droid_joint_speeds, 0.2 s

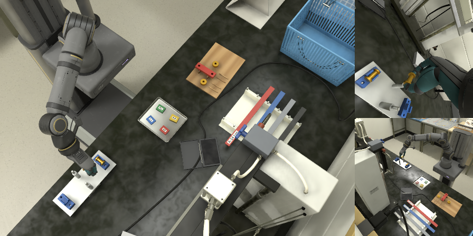R joints 4 28 -58 87 59 54 -81, 452 -343 95, 0 -21 -98, 100 -4 1, 17, tips 13 19 104, 13 59 105, 5 37 53. Torso joints 519. Base. Camera 846 -369 1222, -23 29 -93, 79 62 0

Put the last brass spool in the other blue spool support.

[0.83, 0.52, 0.28, -0.67, 0.30, 0.18, -0.35, 0.98, 0.000, 0.000, 0.000, 0.000, 0.000, 0.000, 0.000, 0.000, 0.000, 0.000, 0.000, 0.000, 0.00]
